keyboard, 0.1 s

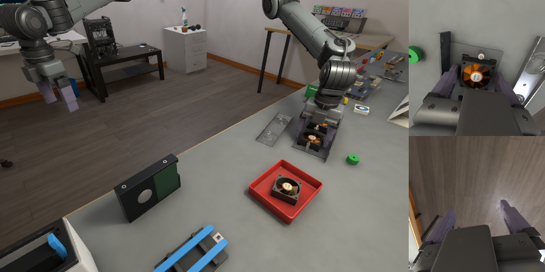R -415 294 544, 0 100 0, -88 0 48, 94. L 351 411 535, 0 100 0, -81 0 59, 76. Base. Camera 439, 0 61 80, 100 -1 0

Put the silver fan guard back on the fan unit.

L> a3 r13 w3
